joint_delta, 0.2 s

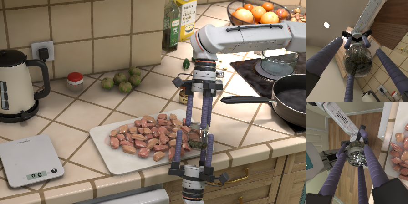R joints 123 70 68 116 -19 -95 156, 471 -210 209, -17 50 -85, 98 12 -13, 54. L joints 59 13 75 92 95 -94 -56, 466 -192 182, 17 -50 85, -12 -86 -49, 96. Torso joints 773. Camera 137 965 1102, 32 -76 -56, -91 -41 5

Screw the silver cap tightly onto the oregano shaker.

R504500501496506493500490 L500499499497498499496500
